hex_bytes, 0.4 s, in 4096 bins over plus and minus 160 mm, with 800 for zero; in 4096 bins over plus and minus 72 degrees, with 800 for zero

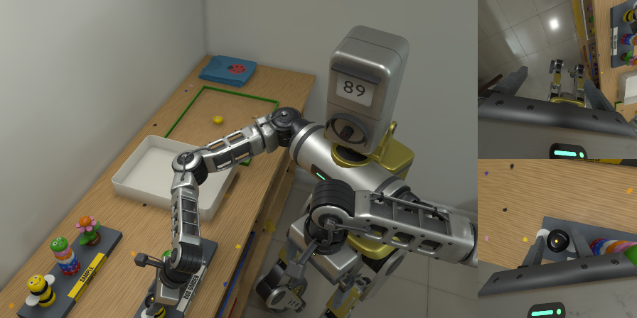R -216 965 498, -50 87 -3, -6 0 100, 52. L 141 669 389, 0 100 0, -61 0 80, 110. Base. Camera 1069, 0 69 73, 100 -1 0

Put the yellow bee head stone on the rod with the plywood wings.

9758BB5DA8017F3802877800800800800800800000800800800
